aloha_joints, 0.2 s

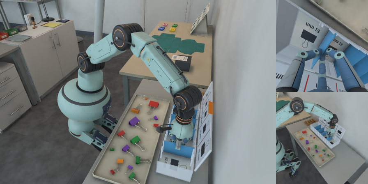R joints 35 40 69 8 64 -123, 487 -343 65, -1 2 -100, 8 100 2, 0, tips 0 -8 145, 5 4 146, -5 4 145. Torso joints 161. Base. Camera 443 -885 714, -19 79 -59, 97 23 0
[0.609, 0.694, 1.198, 0.137, 1.109, -2.152, 0.00, 0.000, -0.008, 0.145, 0.005, 0.004, 0.146, -0.005, 0.004, 0.145, 0.161, 0.000, 0.000, 0.000]

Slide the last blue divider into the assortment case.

[0.608, 0.699, 1.198, 0.137, 1.107, -2.152, 0.00, 0.000, -0.010, 0.145, 0.007, 0.005, 0.146, -0.007, 0.005, 0.145, 0.161, 0.000, 0.000, 0.000]
